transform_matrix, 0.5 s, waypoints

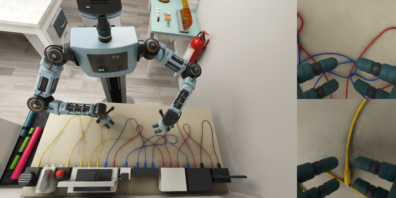R 311 -90 13, 0 -1 -100, 80 60 -1, 20, tips 19 -18 109, 19 18 109, -19 18 109, -19 -18 109. L 451 278 101, 0 0 -100, -13 99 0, 22, tips 19 19 109, 19 -19 109, -19 -19 109, -19 19 109. Base. Camera 643 25 984, -42 21 -88, 21 97 13
right matrix: -0.602 0.798 -0.004 0.311 0.798 0.602 -0.006 -0.090 -0.002 -0.006 -1.000 0.013; gripper: 0.020; thumb: 0.019 -0.018 0.109; index: 0.019 0.018 0.109; middle: -0.019 0.018 0.109; ring: -0.019 -0.018 0.109
left matrix: -0.991 -0.131 0.002 0.451 -0.131 0.991 0.002 0.278 -0.002 0.002 -1.000 0.101; gripper: 0.022; thumb: 0.019 0.019 0.109; index: 0.019 -0.019 0.109; middle: -0.019 -0.019 0.109; ring: -0.019 0.019 0.109
base: 0.000 0.000 0.000

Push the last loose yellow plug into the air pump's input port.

right matrix: -0.604 0.797 0.002 0.310 0.797 0.604 -0.002 -0.090 -0.003 0.001 -1.000 -0.010; gripper: 0.015; thumb: 0.019 -0.014 0.109; index: 0.019 0.014 0.110; middle: -0.019 0.013 0.110; ring: -0.019 -0.013 0.110
left matrix: -0.991 -0.131 -0.009 0.451 -0.131 0.991 -0.001 0.278 0.009 0.000 -1.000 0.101; ring: -0.019 0.018 0.109
